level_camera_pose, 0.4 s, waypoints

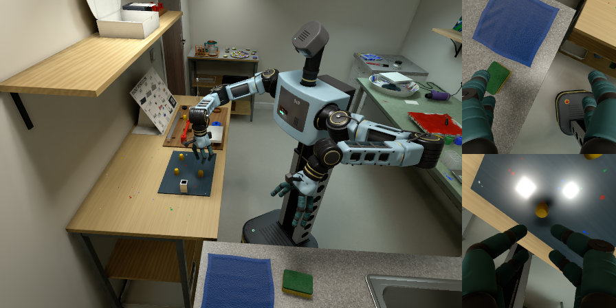R -100 778 986, 8 100 -3, -60 7 80, 27, tips 19 -21 131, 19 21 131, -19 21 130, -19 -21 131. L 209 647 578, -39 91 -16, -37 0 93, 112, tips 19 66 131, 19 -66 131, -19 -66 131, -19 66 131. Base. Camera 886, 2 60 80, 100 -4 0
R475694497508600497440507580027t500500500i500500500m500500500r500500500 L552662394461591484463500593112t500500500i500500500m500500500r500500500 B500500500

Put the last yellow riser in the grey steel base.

R475694496508600497440507580029t500499501i500501500m500502500r500499500 B496492490
